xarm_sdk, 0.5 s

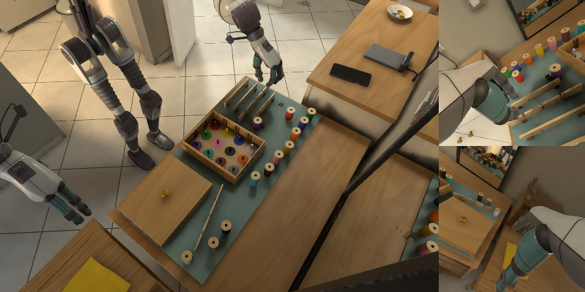R 560 -531 253, 0 0 -100, 100 0 0, 119, tips 21 -14 152, 30 130 154, 6 130 155. L 686 245 115, 6 -1 -100, -100 0 -6, 19, tips 22 -37 153, 30 -77 155, 6 -78 155. Camera 1025 -485 899, -32 41 -85, 79 61 -1
right.set_servo_cartesian([560.3, -530.8, 252.9, 179.9, -0.1, 90.0])
right.set_gripper_position(850)
right.move_thumb(21.3, -13.5, 151.9)
right.move_index(29.9, 129.6, 153.6)
right.move_middle(5.7, 130.3, 154.5)
left.set_servo_cartesian([686.5, 245.2, 115.2, -176.4, -0.5, -90.0])
left.set_gripper_position(138)
left.move_thumb(21.7, -37.4, 153.4)
left.move_index(29.7, -76.8, 155.1)
left.move_middle(6.0, -77.6, 154.7)

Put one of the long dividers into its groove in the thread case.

right.set_servo_cartesian([560.3, -531.3, 252.6, 180.0, 0.0, 90.0])
right.move_thumb(21.3, -13.4, 152.0)
right.move_index(30.0, 129.5, 153.6)
left.set_servo_cartesian([681.3, 268.8, 91.7, -176.3, -0.5, -89.9])
left.set_gripper_position(16)
left.move_thumb(22.8, -51.1, 149.7)
left.move_index(29.7, -65.2, 152.4)
left.move_middle(6.0, -72.3, 153.4)
